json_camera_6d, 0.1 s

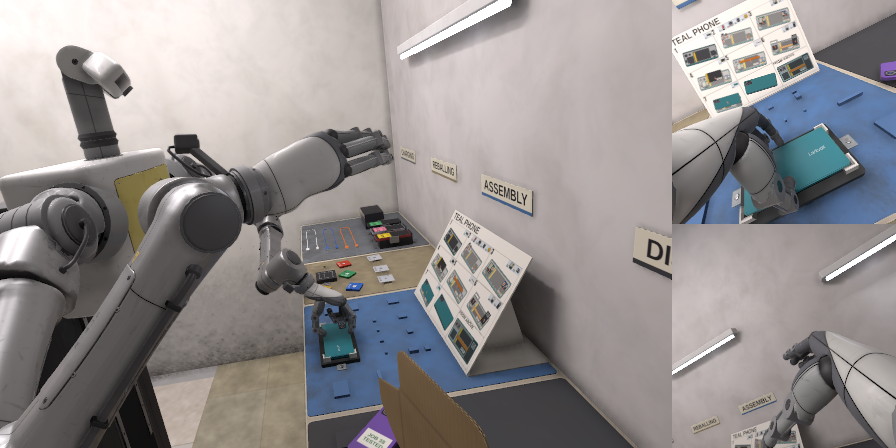R 5 -85 554, 39 -7 92, 82 -43 -38, 104, tips 9 -10 133, 25 112 135, 7 113 135, -11 113 131. L 0 300 1094, 15 99 7, -99 16 -6, 34, tips 14 -19 123, 17 -90 131, 7 -47 80, -11 -43 71. Base. Camera 628, -13 -95 -28
{"right": {"position": [0.005, -0.085, 0.554], "rotation": [-0.419, -0.902, 0.107, 0.821, -0.426, -0.380], "gripper": 0.104, "thumb": [0.009, -0.010, 0.133], "index": [0.025, 0.112, 0.135], "middle": [0.007, 0.113, 0.135], "ring": [-0.011, 0.113, 0.131]}, "left": {"position": [0.000, 0.300, 1.094], "rotation": [0.068, 0.064, -0.996, -0.986, 0.155, -0.058], "gripper": 0.034, "thumb": [0.014, -0.019, 0.123], "index": [0.017, -0.090, 0.131], "middle": [0.007, -0.047, 0.080], "ring": [-0.011, -0.043, 0.071]}, "base": [0.000, 0.000, 0.000]}

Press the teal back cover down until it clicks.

{"right": {"position": [0.005, -0.085, 0.554], "rotation": [-0.418, -0.902, 0.106, 0.821, -0.426, -0.381], "gripper": 0.104, "thumb": [0.009, -0.010, 0.133], "index": [0.025, 0.112, 0.135], "middle": [0.007, 0.113, 0.135], "ring": [-0.011, 0.113, 0.131]}, "left": {"position": [0.001, 0.305, 1.096], "rotation": [0.069, 0.064, -0.996, -0.986, 0.155, -0.058], "gripper": 0.034, "thumb": [0.015, -0.019, 0.122], "index": [0.017, -0.091, 0.131], "middle": [0.007, -0.047, 0.080], "ring": [-0.011, -0.043, 0.071]}, "base": [0.000, 0.000, 0.000]}
